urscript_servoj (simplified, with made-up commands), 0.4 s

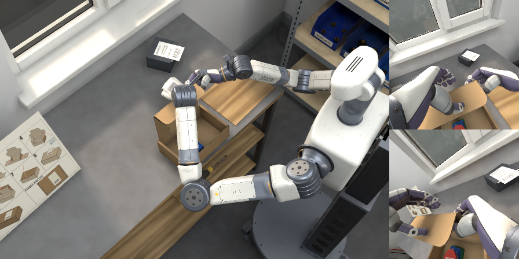R joints 36 13 -37 104 35 -54 88, 597 78 992, 8 94 -33, 98 -14 -17, 3, tips 14 38 123, 17 55 124, 5 56 124, -13 57 122, -28 57 110. L joints 64 37 -42 101 65 -83 46, 598 118 1042, -10 -37 -92, -98 18 3, 57, tips 16 -11 124, 20 -83 125, 4 -83 125, -13 -84 121, -28 -85 109. Torso joints 659. Base. Camera 8 929 2538, 27 -41 -87, -82 -57 1
right: servoj([0.6337, 0.2341, -0.6423, 1.8096, 0.6063, -0.9389, 1.5363])
right: rq_move(248)
right: set_thumb([0.014, 0.038, 0.123])
right: set_index([0.017, 0.055, 0.124])
right: set_middle([0.005, 0.056, 0.124])
right: set_ring([-0.013, 0.057, 0.122])
right: set_little([-0.028, 0.057, 0.110])
left: servoj([1.1139, 0.6425, -0.7360, 1.7604, 1.1274, -1.4477, 0.7944])
left: rq_move(103)
left: set_thumb([0.016, -0.011, 0.124])
left: set_index([0.020, -0.083, 0.125])
left: set_middle([0.004, -0.083, 0.125])
left: set_ring([-0.013, -0.084, 0.121])
left: set_little([-0.028, -0.085, 0.109])
set_torso([0.659])
set_base([0.000, 0.000, 0.0000])

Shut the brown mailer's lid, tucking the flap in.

right: servoj([0.5469, 0.2495, -0.6748, 1.9042, 0.4363, -0.8291, 1.4886])
right: rq_move(255)
right: set_thumb([0.018, 0.073, 0.103])
right: set_index([0.020, 0.036, 0.115])
right: set_middle([0.005, 0.047, 0.119])
right: set_ring([-0.012, 0.054, 0.121])
right: set_little([-0.027, 0.055, 0.109])
left: servoj([1.0422, 0.7086, -0.7164, 1.8881, 1.1295, -1.4419, 0.8435])
left: rq_move(86)
left: set_thumb([0.013, -0.004, 0.124])
left: set_index([0.021, -0.083, 0.125])
left: set_little([-0.028, -0.086, 0.109])
